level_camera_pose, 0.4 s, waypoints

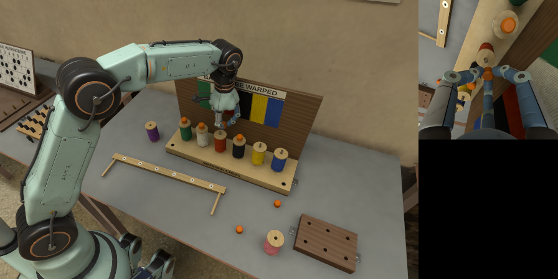R 27 579 588, 0 100 0, 43 0 90, 16, tips 0 -17 146, 14 8 146, -13 7 147. Base. Camera 753, -3 75 66, 100 4 0
R507645397500600500543500590016t500500500i500500500m500500500 B500500500

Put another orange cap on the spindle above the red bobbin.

R504646396498600500543501590001t500514494i483490490m518490489
